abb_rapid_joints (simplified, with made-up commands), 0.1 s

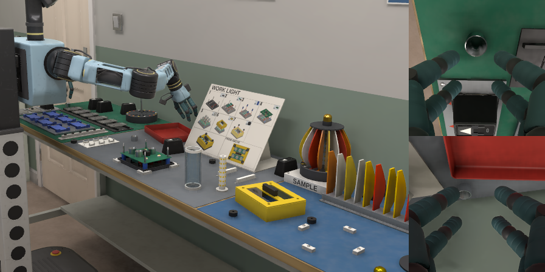R joints 72 54 -74 100 -123 78 147, 586 -270 106, 45 -9 -89, 20 98 0, 34, tips 19 -25 131, 19 25 131, -19 25 131, -19 -25 131. L joints 91 78 -102 63 -84 80 -103, 441 602 63, 0 -1 -100, 3 -100 1, 33, tips 19 25 131, 19 -25 131, -19 -25 131, -19 25 131. Torso joints 654. Base. Camera -765 -1985 604, 62 74 -26, 77 -64 2
T_ROB_R: MoveAbsJ [71.7,54.1,-73.8,99.8,-123.1,77.5,147.2], v10, fine, tool0;
T_ROB_R: g_MoveTo 33.8;
T_ROB_R: Set_thumb [18.7,-24.6,130.8];
T_ROB_R: Set_index [18.6,25.5,131.2];
T_ROB_R: Set_middle [-18.6,24.7,131.0];
T_ROB_R: Set_ring [-18.6,-25.1,131.2];
T_ROB_L: MoveAbsJ [90.6,77.8,-102.2,63.4,-84.4,79.6,-103.2], v10, fine, tool0;
T_ROB_L: g_MoveTo 33.3;
T_ROB_L: Set_thumb [18.5,24.5,130.9];
T_ROB_L: Set_index [18.6,-25.0,131.0];
T_ROB_L: Set_middle [-18.6,-24.9,130.7];
T_ROB_L: Set_ring [-18.6,24.8,130.9];
Set_torso [653.6];
Set_base [0.0,0.0,0.0];

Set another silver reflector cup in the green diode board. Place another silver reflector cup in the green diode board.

T_ROB_R: MoveAbsJ [71.2,46.4,-74.2,83.4,-123.9,71.4,139.8], v800, fine, tool0;
T_ROB_R: g_MoveTo 34.2;
T_ROB_R: Set_index [18.6,25.8,131.2];
T_ROB_R: Set_middle [-18.6,24.5,131.2];
T_ROB_R: Set_ring [-18.6,-25.1,131.4];
T_ROB_L: MoveAbsJ [90.2,77.6,-102.3,62.9,-84.3,78.9,-103.5], v30, fine, tool0;
T_ROB_L: g_MoveTo 33.6;
T_ROB_L: Set_thumb [18.5,24.7,131.0];
T_ROB_L: Set_index [18.6,-25.3,130.6];
T_ROB_L: Set_middle [-18.6,-25.2,130.8];
T_ROB_L: Set_ring [-18.6,25.1,131.0];
Set_base [-0.2,-0.2,0.0];
